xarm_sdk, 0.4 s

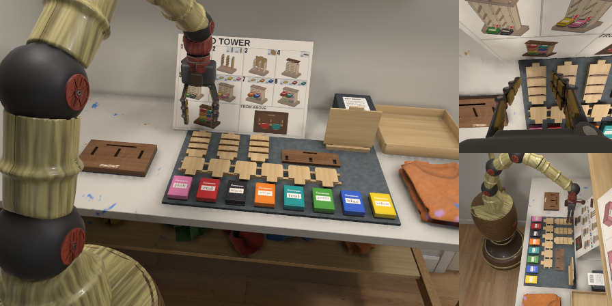R 664 82 76, 0 -1 -100, 33 -94 1, 70. Base. Camera -203 -417 662, 74 34 -58, 43 -90 3
arm.set_servo_cartesian([664.3, 82.2, 76.3, 179.7, 0.1, 19.5])
arm.set_gripper_position(451)
base.move(0.0, 0.0, 0.0)

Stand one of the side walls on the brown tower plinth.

arm.set_servo_cartesian([664.6, 81.9, 61.5, 179.7, 0.1, 19.5])
base.move(0.2, 0.3, 0.0)
